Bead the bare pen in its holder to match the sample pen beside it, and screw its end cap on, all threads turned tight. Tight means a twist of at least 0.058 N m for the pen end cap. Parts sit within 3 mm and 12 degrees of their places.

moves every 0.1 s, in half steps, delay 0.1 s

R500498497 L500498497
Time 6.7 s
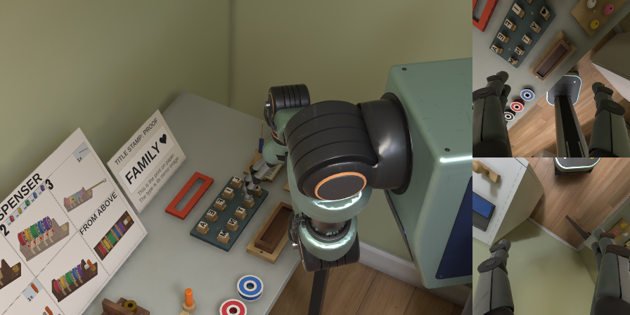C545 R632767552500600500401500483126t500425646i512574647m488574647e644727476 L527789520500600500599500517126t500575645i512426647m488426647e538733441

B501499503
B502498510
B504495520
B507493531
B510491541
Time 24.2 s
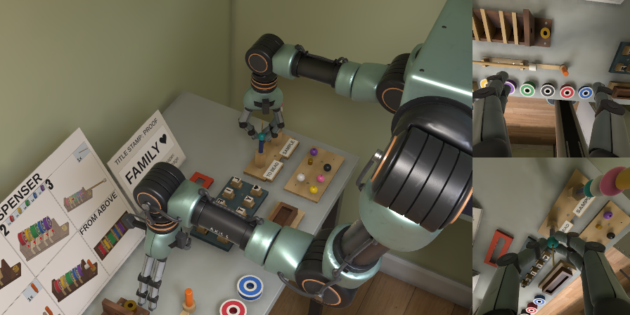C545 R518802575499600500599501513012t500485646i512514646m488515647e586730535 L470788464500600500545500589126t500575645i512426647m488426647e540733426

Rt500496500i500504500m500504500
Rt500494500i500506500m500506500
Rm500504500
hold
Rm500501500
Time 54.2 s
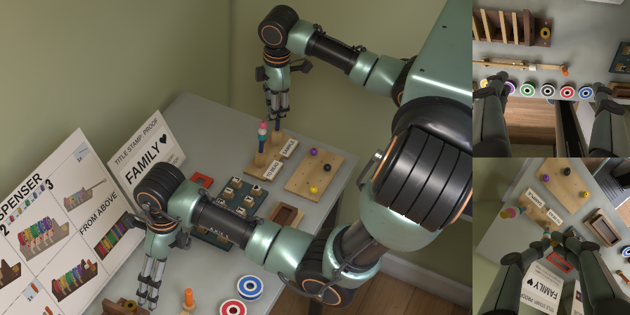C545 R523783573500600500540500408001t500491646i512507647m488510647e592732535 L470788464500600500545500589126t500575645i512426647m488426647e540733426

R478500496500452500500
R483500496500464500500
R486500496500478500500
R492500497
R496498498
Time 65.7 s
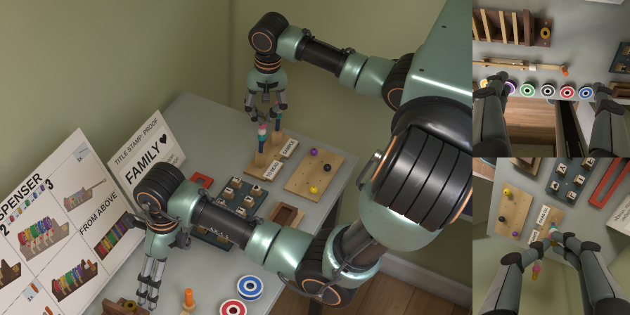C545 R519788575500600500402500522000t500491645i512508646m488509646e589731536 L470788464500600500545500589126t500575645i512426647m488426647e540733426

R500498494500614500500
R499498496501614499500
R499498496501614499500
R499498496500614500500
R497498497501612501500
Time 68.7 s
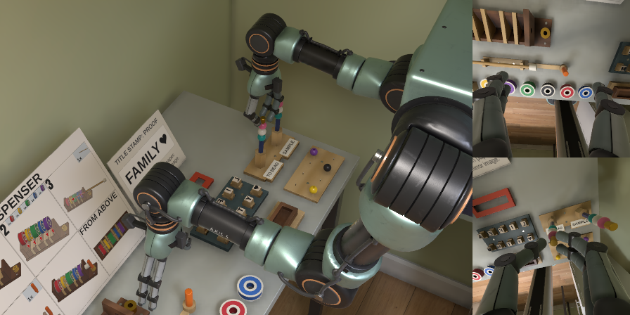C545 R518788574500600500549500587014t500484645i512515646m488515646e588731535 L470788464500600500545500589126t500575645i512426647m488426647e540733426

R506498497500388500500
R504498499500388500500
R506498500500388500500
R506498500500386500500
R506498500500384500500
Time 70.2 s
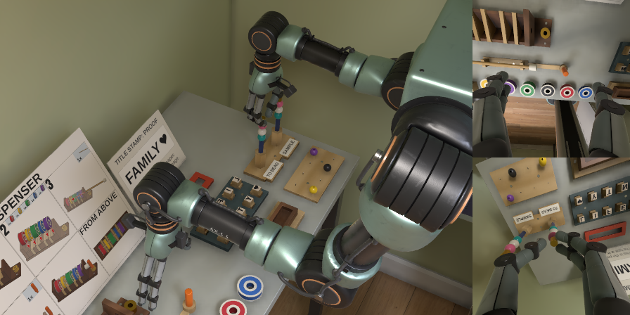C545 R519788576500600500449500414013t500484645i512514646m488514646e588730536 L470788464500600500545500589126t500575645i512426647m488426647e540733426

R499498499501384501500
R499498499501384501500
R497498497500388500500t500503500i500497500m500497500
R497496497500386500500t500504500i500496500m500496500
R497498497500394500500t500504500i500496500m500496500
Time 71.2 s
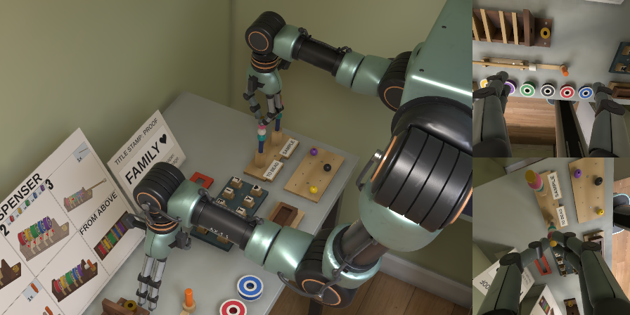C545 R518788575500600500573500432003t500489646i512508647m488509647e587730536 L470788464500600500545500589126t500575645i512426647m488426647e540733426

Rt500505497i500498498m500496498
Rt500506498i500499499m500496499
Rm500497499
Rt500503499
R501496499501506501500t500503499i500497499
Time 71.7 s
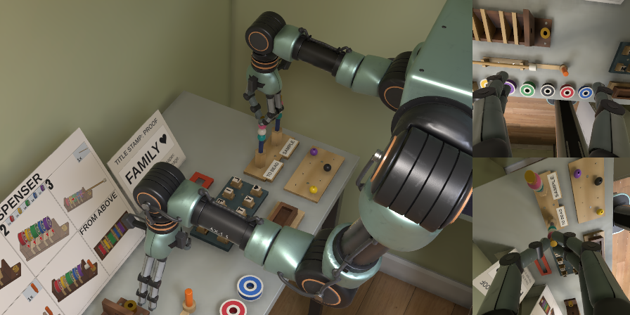C545 R518788576500600500573500432002t500490645i512509647m488509647e587730536 L470788464500600500545500589126t500575645i512426647m488426647e540733426

R501498499500546500500
R504498499500588500500m500496499
R506498500500610500500t500504499
R506498500500612500500t500505498i500497499
R504498499500614500500
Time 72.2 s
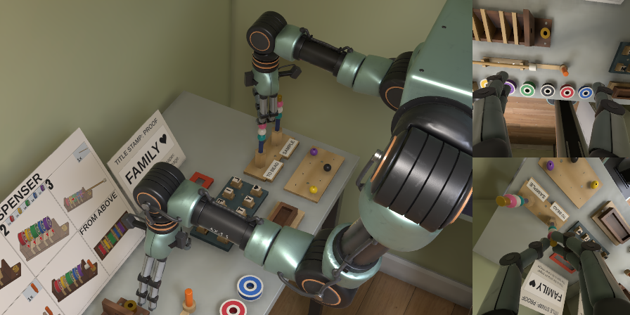C545 R518788576500600500509500400001t500490645i512508646m488509647e588730536 L470788464500600500545500589126t500575645i512426647m488426647e540733426

R506498497500614500500t500505498i500496499m500495498
R504498496500614500500
R504498496500614500500
R503498494500614500500
R505498493500612500500
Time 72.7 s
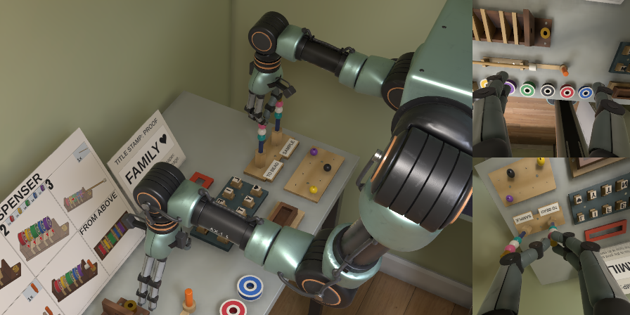C545 R519788575500600500418500443000t500490645i512507647m488509647e589731536 L470788464500600500545500589126t500575645i512426647m488426647e540733426

R503498494500612500500
R503498494500612500500
R502498493500612500500
R500498494500612500500
R500498494500614500500
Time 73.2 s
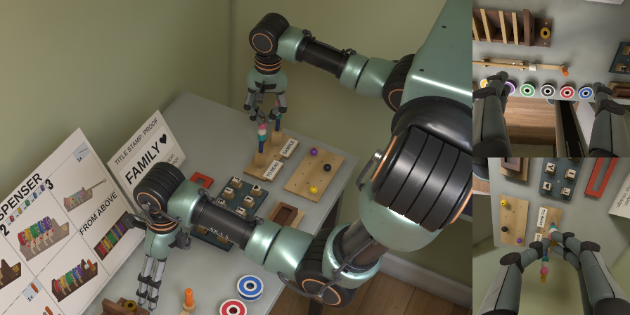C545 R519788574500600500414500550000t500491645i512507647m488508646e589731535 L470788464500600500545500589126t500575645i512426647m488426647e540733426

R499498496500614500500
R499498496500614500500
R499498496500614500500
R497498497500614500500
R497498497500612500500
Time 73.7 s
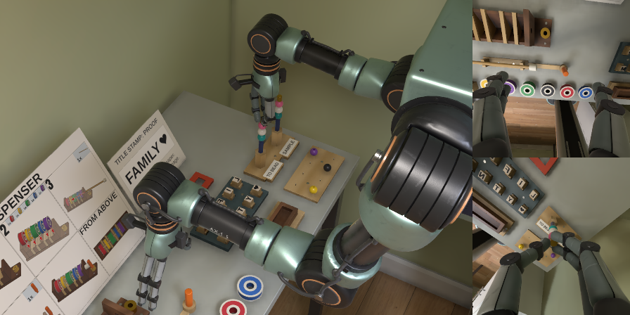C545 R519788574500600500490500599000t500491645i512507647m488508646e588731535 L470788464500600500545500589126t500575645i512426647m488426647e540733426

R499498499500612500500
R499498499500614500500
R497498500500614500500
R499498501500616500500
R499498501500614500500
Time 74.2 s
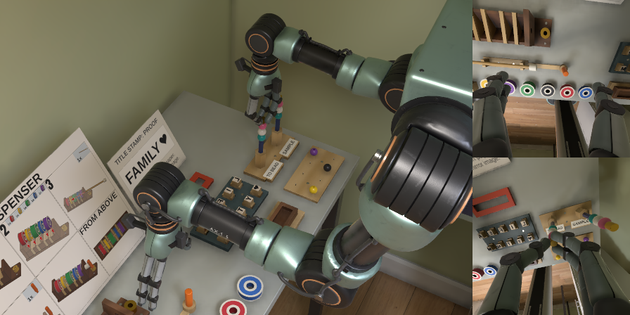C545 R518788574500600500581500559000t500491645i512507647m488508646e587731535 L470788464500600500545500589126t500575645i512426647m488426647e540733426

R501498501500612500500
R501498501500614500500
R501498501500606500500
R501498501501568499500
hold
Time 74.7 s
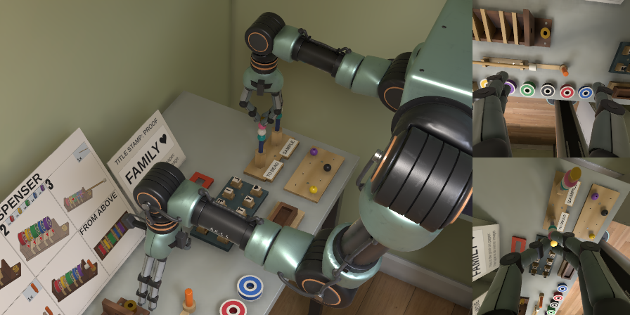C545 R517788575500600500596500473000t500491645i512507647m488508646e587730536 L470788464500600500545500589126t500575645i512426647m488426647e540733426

Ri500498499m500497499
Rt500503499
R502498496501500501500m500498499
R503498497501504501500t500501499i500500499m500500499
R501498499500498500500t500497500i500504500m500503500
R500498497500458500500t500495500i500507500m500506500
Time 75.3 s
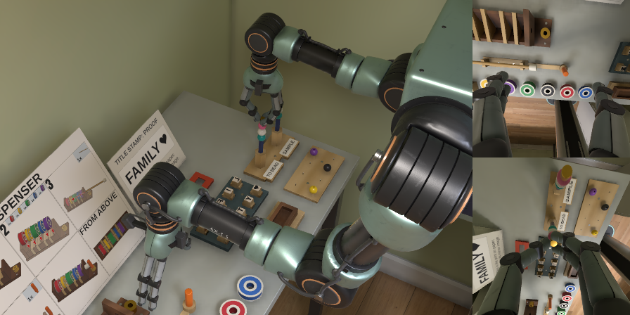C545 R518788575500600500596500471002t500490645i512508646m488509646e587730535 L470788464500600500545500589126t500575645i512426647m488426647e540733426

R500496494500412500500t500494500
R502496493500390500500t500496500i500506500m500505500
R503498494500388500500i500502500m500502500
R503498494500386500500
R504498496500388500500
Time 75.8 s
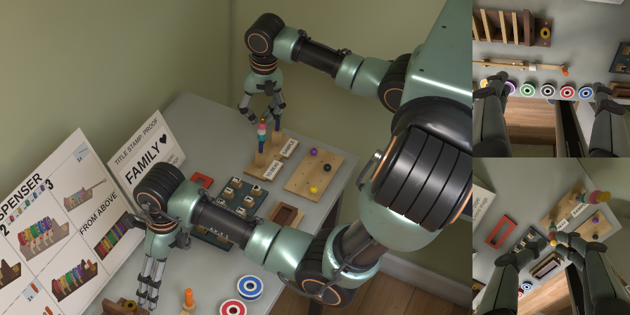C545 R518788574500600500586500551014t500484645i512515646m488515646e587731535 L470788464500600500545500589126t500575645i512426647m488426647e540733426

R504498496500386500500
R506498497500386500500
R506498497500386500500
R506498497500386500500
R504498499500386500500
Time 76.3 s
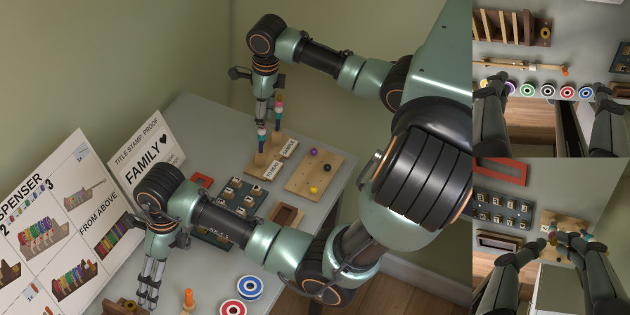C545 R518788574500600500499500600014t500484645i512515646m488515646e588731534 L470788464500600500545500589126t500575645i512426647m488426647e540733426

R506498500500386500500
R506498500500388500500
R506498500500386500500
R504498502500386500500
R503498503500386500500
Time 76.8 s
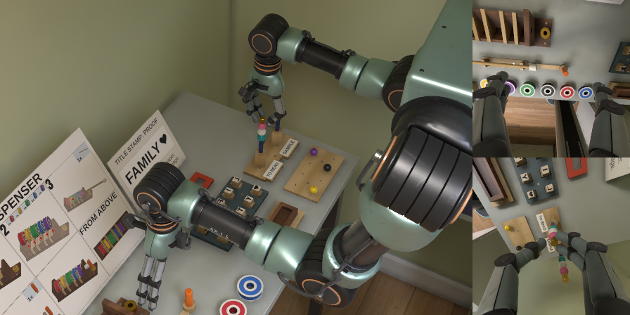C545 R519788574500600500413500550014t500484645i512515646m488515646e589731535 L470788464500600500545500589126t500575645i512426647m488426647e540733426

R501498501500386500500
R501496501500384500500
R500496503500386500500
R500498503500388500500
R499498501500386500500
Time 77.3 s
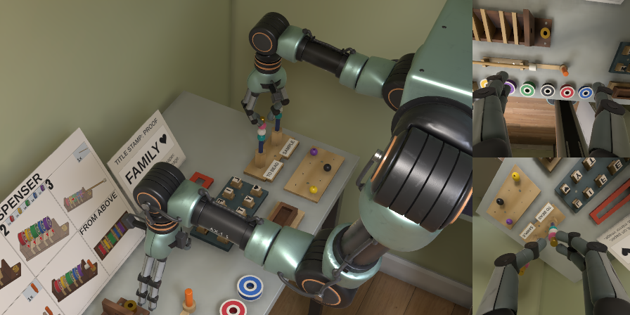C545 R519788575500600500420500440014t500484645i512515646m488515646e589731536 L470788464500600500545500589126t500575645i512426647m488426647e540733426

R499498501500388500500
R497498500500386500500
R499498499501384501500
R497496497501386501500
R497498497500386500500t500504500i500497500m500497500
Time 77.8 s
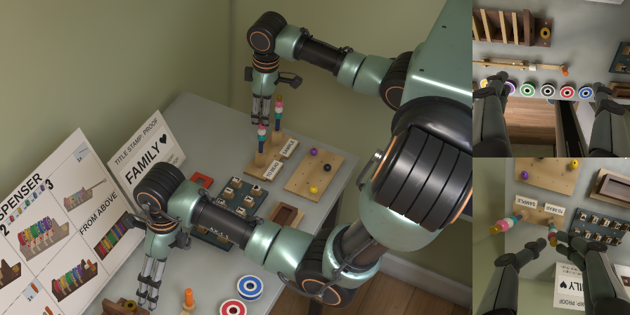C545 R518788576500600500501500400014t500484645i512515646m488515646e588730536 L470788464500600500545500589126t500575645i512426647m488426647e540733426

R497498497500388500500t500505500i500496500m500496500
R499498496500394500500m500496500
R500498497500432500500t500505500i500496500m500496500
Rt500505500i500496500m500496500
R501498499501496501500t500499500i500496500m500498500
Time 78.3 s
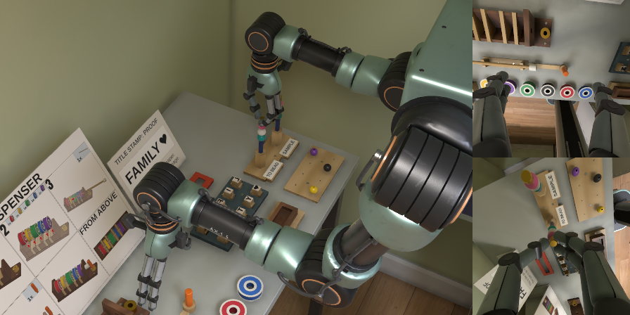C545 R518788575500600499573499432003t500490646i512510646m488510647e587730536 L470788464500600500545500589126t500575645i512426647m488426647e540733426

Rt500499500i500495500m500501500
Ri500495500
Rt500504499i500499500m500498500
R501498499500508500500t500506498i500498499m500496499
R503498500500546500500t500505499i500499499
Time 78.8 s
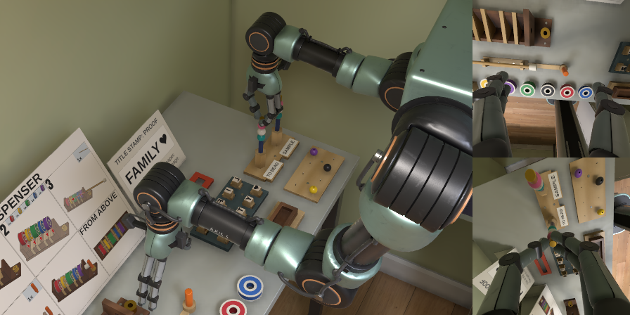C545 R518788575500600500572500431002t500490646i512508647m488510647e587730536 L470788464500600500545500589126t500575645i512426647m488426647e540733426

R504498499500588500500t500505498i500497498m500495498
R504498499500608500500
R504498499500610500500t500505498
R506496497500612500500t500505498i500497499
R506496497500612500500t500506498m500495499
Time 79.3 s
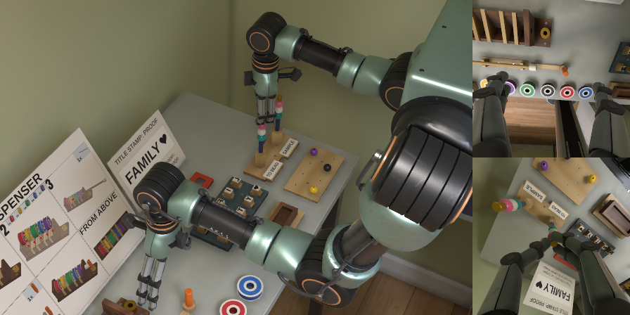C545 R518788576500600500498500400000t500491645i512507646m488509647e588731536 L470788464500600500545500589126t500575645i512426647m488426647e540733426

R506498497500612500500
R504498496500612500500m500495498
R503498494500614500500
R503498494500612500500
R503498494500614500500
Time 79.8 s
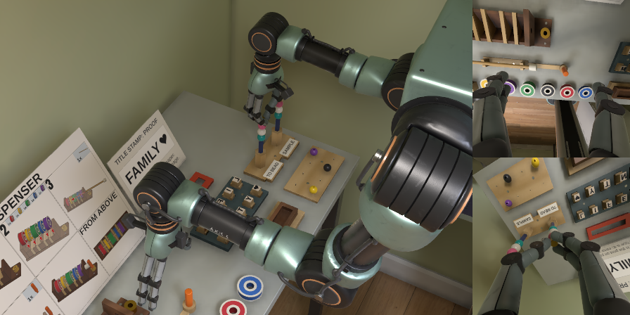C545 R519788575500600500413500451000t500491646i512507646m488509647e589731536 L470788464500600500545500589126t500575645i512426647m488426647e540733426

R503498494500616500500
R502498493500612500500
R500498494500612500500
R500498494500612500500
R499496496500614500500
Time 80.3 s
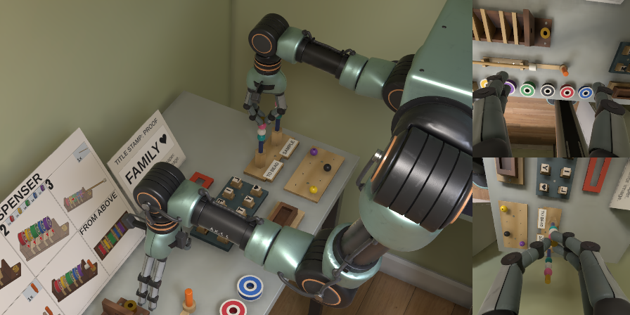C545 R519788574500600500414500551000t500492646i512507646m488509647e589731535 L470788464500600500545500589126t500575645i512426647m488426647e540733426

R499498496500612500500
R497498497500614500500
R497496497500614500500
R497498497500614500500
R497498497500616500500
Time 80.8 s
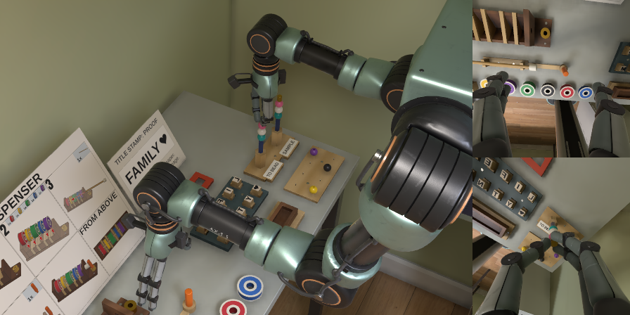C545 R518788574500600500511500599000t500492646i512507646m488509647e588731535 L470788464500600500545500589126t500575645i512426647m488426647e540733426

R499496499500612500500
R499498501500612500500
R499498501500612500500
R500498500500614500500
R500498500501614499500
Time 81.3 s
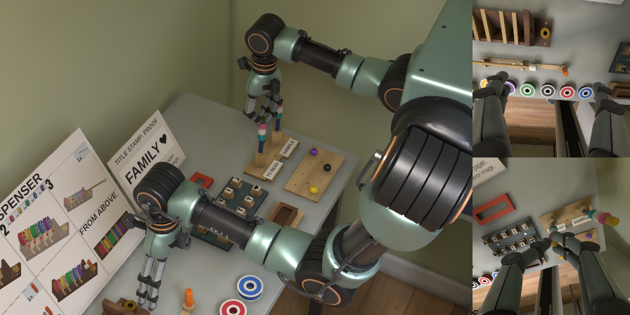C545 R517788574500600499586500550000t500492646i512507646m488509647e587731535 L470788464500600500545500589126t500575645i512426647m488426647e540733426

R501498501501612499500
R501498501500604500500
R503498500500566500500
R501496499500524500500
hold
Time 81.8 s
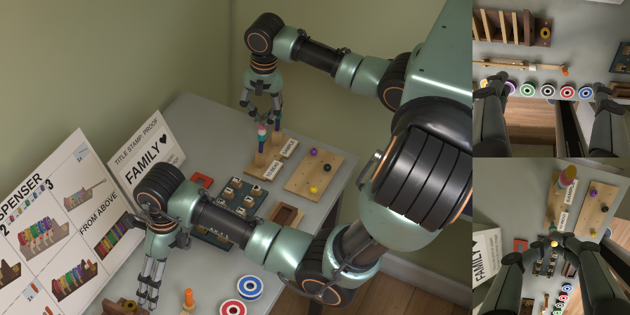C545 R517788575500600500596500471000t500492646i512507646m488509647e587730536 L470788464500600500545500589126t500575645i512426647m488426647e540733426

hold
R501498499501502501500
R501498499501498501500t500502498i500499499m500498499
R502498496500462500500t500497500i500504500m500502500
R502498496500420500500t500493500i500507500m500505500
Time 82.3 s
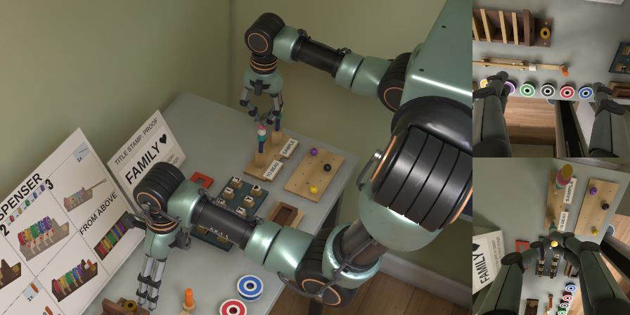C545 R517788575500600500597500474000t500491645i512508646m488509647e587730535 L470788464500600500545500589126t500575645i512426647m488426647e540733426

R500496494500398500500i500507500m500505500
R503496494500392500500i500506500m500505500
R503498494500394500500i500503500
R504498496500396500500i500501500m500501500
R504498496500394500500i500499500
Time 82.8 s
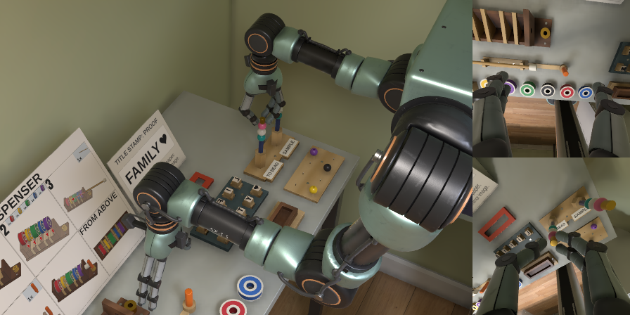C545 R518788574500600500572500569014t500485645i512516646m488515647e587731535 L470788464500600500545500589126t500575645i512426647m488426647e540733426

R504498496500394500500
R504498496500396500500
R504498496500394500500
R506498497500396500500
R506498500499392501500
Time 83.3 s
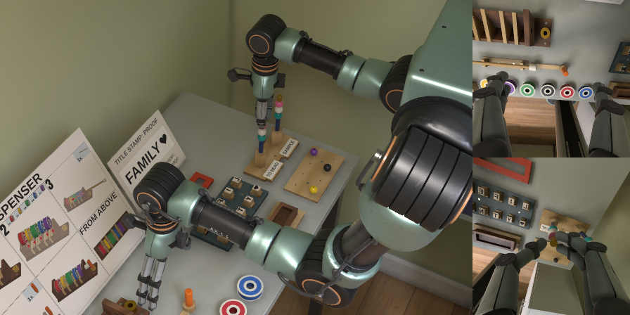C545 R518788573500600500493500600013t500484645i512515646m488515647e588731534 L470788464500600500545500589126t500575645i512426647m488426647e540733426

R506498500499392501500
R506498500500392500500
R504498502500394500500
R504498502500396500500
R501498501500394500500
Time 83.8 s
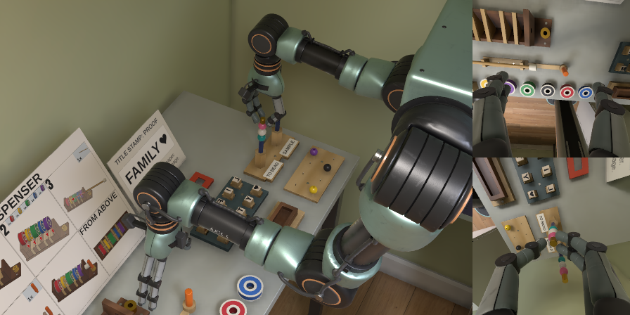C545 R519788574500600500413500550013t500484645i512515646m488515647e589731535 L470788464500600500545500589126t500575645i512426647m488426647e540733426

R501498501500394500500
R501496501500394500500
R503496503500394500500
R500498503501394501500
R499498501500392500500
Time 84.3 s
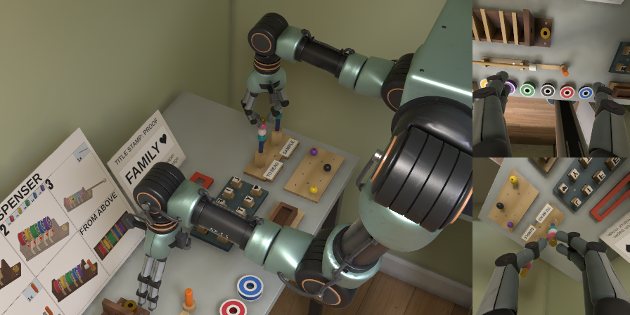C545 R519788575500600500410500456013t500484645i512514646m488515647e589731536 L470788464500600500545500589126t500575645i512426647m488426647e540733426

R500498500500396500500
R499498501500396500500
R497498500500392500500
R496496498500392500500t500504500i500496500m500496500
R499498499500394500500t500505500m500495500
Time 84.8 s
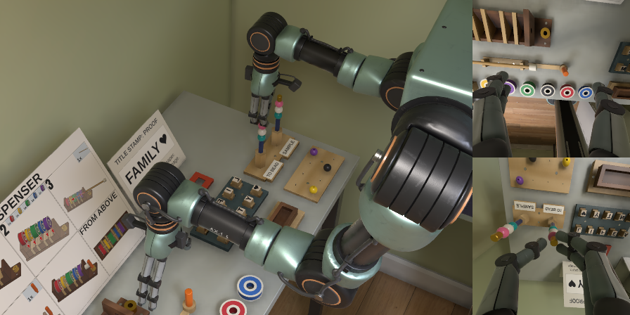C545 R518788576500600500486500401013t500485645i512514646m488515647e588730536 L470788464500600500545500589126t500575645i512426647m488426647e540733426

R500498497500402500500t500505500i500496500m500495500
R500498497500436500500t500505500i500495500m500495500
R500496497501476501500t500505500m500495500
Rt500500499i500499500m500494500
R501498499500500500500t500503499i500498499m500498499
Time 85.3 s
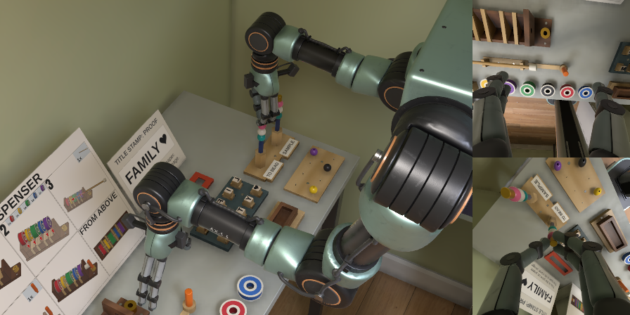C545 R518788576500600500542500409003t500490646i512510647m488509647e588730536 L470788464500600500545500589126t500575645i512426647m488426647e540733426

Rt500506497i500496498m500496497
R501498499m500498498
R503498497500508500500t500505498i500497499
R503498497500544500500
R504498499500584500500m500497499
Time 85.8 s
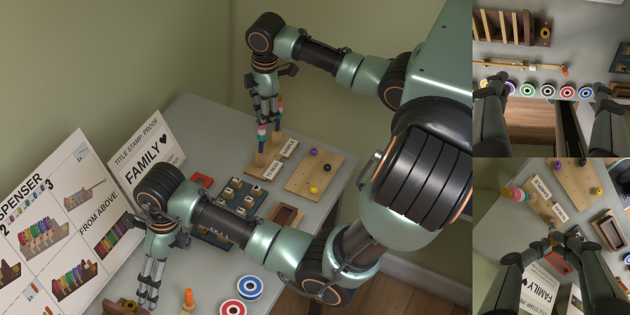C545 R518788576500600500536500407001t500491646i512509646m488509646e587730536 L470788464500600500545500589126t500575645i512426647m488426647e540733426

R506498497500604500500t500505498
R506498497500608500500i500496499
R506498497500608500500t500506498m500496499
R506498497500610500500
R504498496500610500500
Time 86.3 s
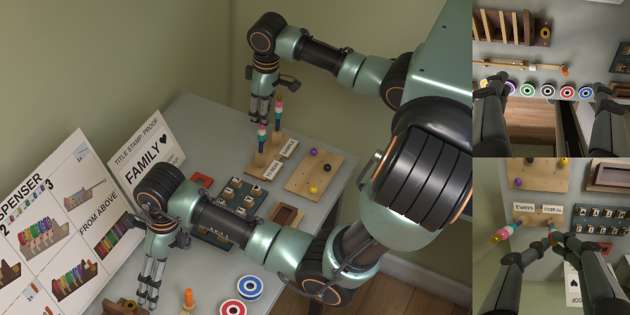C545 R519788575500600500445500416000t500491645i512509647m488509647e589731536 L470788464500600500545500589126t500575645i512426647m488426647e540733426

R503498494500610500500
R503498494501608499500
R502498493501610499500
R502498493500608500500
R500498494500608500500
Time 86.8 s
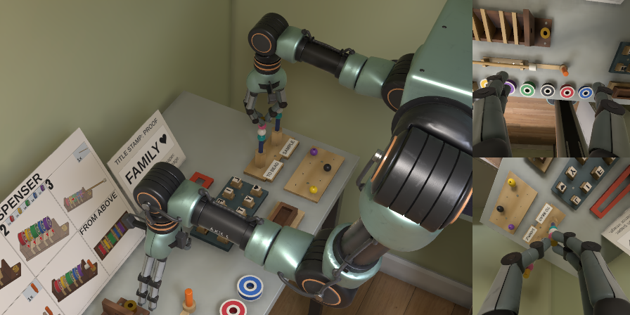C545 R519788575500600500400500502000t500491646i512509647m488509647e589731535 L470788464500600500545500589126t500575645i512426647m488426647e540733426

R502498496500608500500
R500498494500610500500
R499498496500610500500
R499498496500602500500
R500498497501566501500
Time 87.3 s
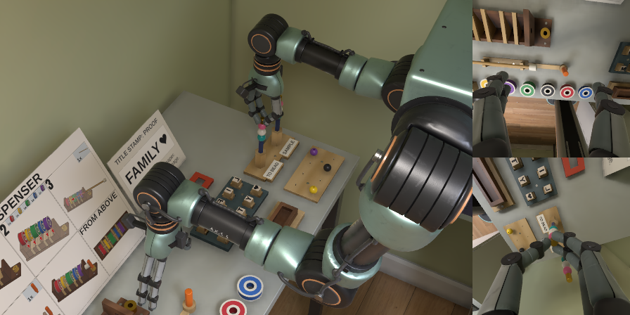C545 R519788574500600500446500584000t500491646i512509647m488509647e589731535 L470788464500600500545500589126t500575645i512426647m488426647e540733426

hold
R501498499500504500500
Rt500503499i500498499m500497499
hold
hold
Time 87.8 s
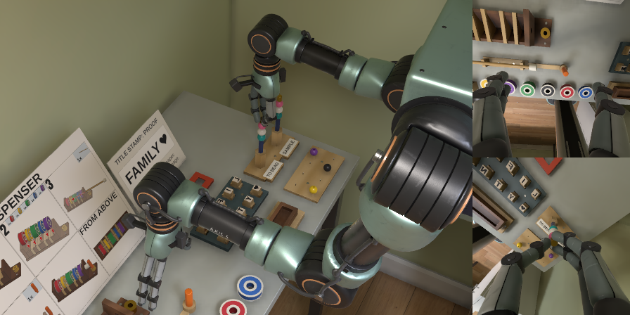C545 R519788574500600500464500593001t500491646i512509647m488509647e589731535 L470788464500600500545500589126t500575645i512426647m488426647e540733426

Rt500500499i500500499m500500499
Rt500494500i500505500m500505500
Rt500491500i500508500m500509500
Rt500491500i500509500m500509500
hold
Ri500503500m500502500
hold
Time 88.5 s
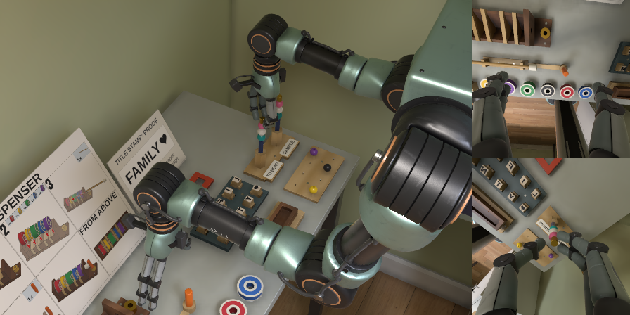C545 R519788574500600500464500593020t500481646i512518646m488518647e589731535 L470788464500600500545500589126t500575645i512426647m488426647e540733426

R501498499500492500500
R501496499500454503500
R503496500500414506500
R504496502500394508500
R506498503499392511500
